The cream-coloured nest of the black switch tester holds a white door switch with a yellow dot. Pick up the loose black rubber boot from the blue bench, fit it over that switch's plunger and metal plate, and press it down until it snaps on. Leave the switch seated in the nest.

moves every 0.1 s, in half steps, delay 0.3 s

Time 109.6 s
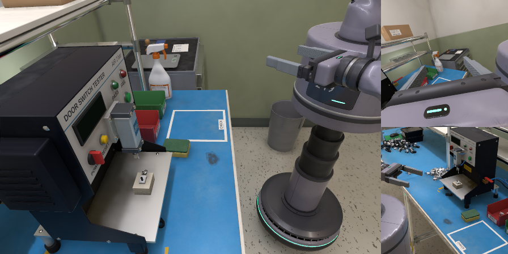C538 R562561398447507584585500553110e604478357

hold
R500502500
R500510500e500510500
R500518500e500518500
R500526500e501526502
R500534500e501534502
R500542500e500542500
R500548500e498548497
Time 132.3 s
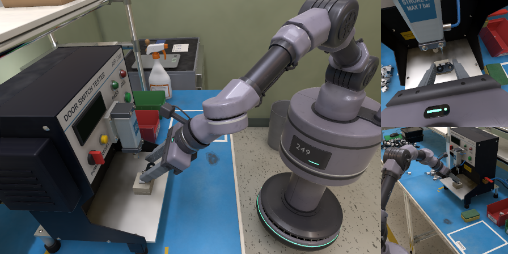C538 R466613349430570513509491599049e574539385

R494512502
R498510501
R500508500
hold
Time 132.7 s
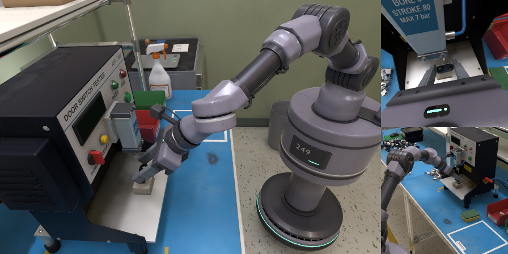C538 R462615349431571512508491599049e572542385

R500502500
hold
hold
R500506500
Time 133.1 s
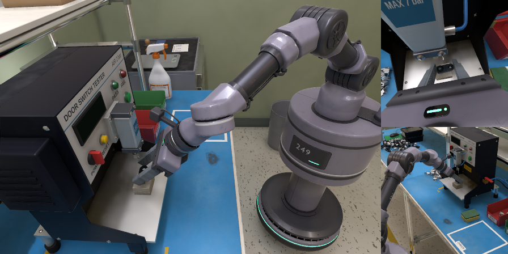C538 R462616349431571512508491599049e571542385

R500512500
R500514500
R500514500
R500510500
R500510500
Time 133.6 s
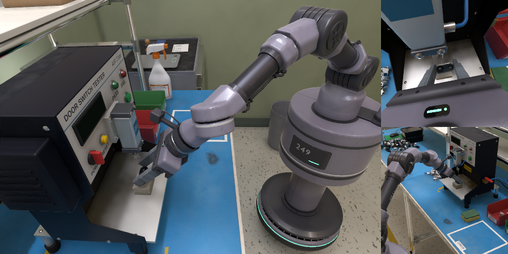C538 R462618349431571512508491599049e571543384

R500506500
R500502500
R500496500
R500494500
